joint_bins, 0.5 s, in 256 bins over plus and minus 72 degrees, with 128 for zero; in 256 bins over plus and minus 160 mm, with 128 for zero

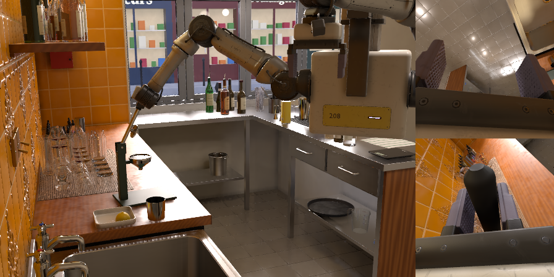R joints 7 125 -78 92 -119 80 -11, -17 -862 444, -80 -59 -12, -48 74 -47, 32. L joints 125 -3 -110 50 130 -97 49, 579 -41 603, 0 0 -100, 0 -100 0, 94. Torso joints 594. Camera 1596 142 684, -89 -39 -22, -40 92 -2

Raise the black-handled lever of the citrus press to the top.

107 114 157 92 128 138 67 164 128 128 128 128 128 128 128 255 128
